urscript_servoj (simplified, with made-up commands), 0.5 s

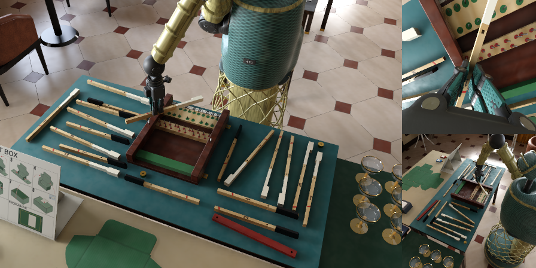R joints 149 -13 -22 129 46 -31 -12, 561 -323 932, 3 -1 -100, 67 74 1, 12. Torso joints 588. Base. Camera 1635 219 2050, -65 -20 -73, -32 95 2
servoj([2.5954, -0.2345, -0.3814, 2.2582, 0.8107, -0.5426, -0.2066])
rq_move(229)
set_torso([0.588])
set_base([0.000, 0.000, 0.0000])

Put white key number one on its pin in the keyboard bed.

servoj([2.6450, -0.2425, -0.0804, 2.1906, 0.5564, -0.4772, -0.0862])
rq_move(255)
set_base([0.000, 0.000, -0.0002])
